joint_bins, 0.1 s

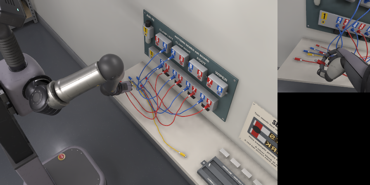R joints 125 26 15 129 1 41 9, 450 -79 82, 13 53 -84, 94 -34 -7, 1, tips 14 28 90, 18 46 91, 6 37 53, -9 36 47. Torso joints 774. Base. Camera -62 -953 1269, 36 52 -77, 80 -60 -4

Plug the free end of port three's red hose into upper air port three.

136 126 128 134 143 131 132 0 128 128 128 128 128 128 128 128 128 128 128 128 128 128 128 128
